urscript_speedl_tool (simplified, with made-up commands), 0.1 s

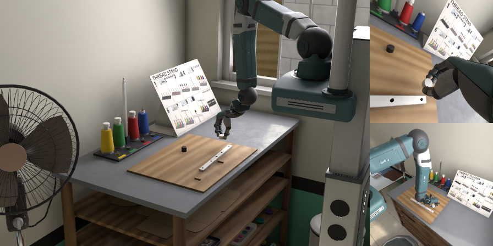R 160 779 2012, -7 100 2, -52 -5 85, 20, tips 15 29 124, 24 65 125, 6 63 125. Base. Camera 846, 0 34 94, 100 0 0

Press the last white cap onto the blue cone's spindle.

speedl(in_tool([0.123, 0.191, -0.049, 0.02, 0.02, -0.23]), a=5)
rq_move(240)
set_thumb([0.000, 0.025, -0.015])
set_index([-0.004, -0.015, -0.006])
set_middle([-0.003, -0.011, -0.005])
set_base([0.000, 0.000, 0.00])
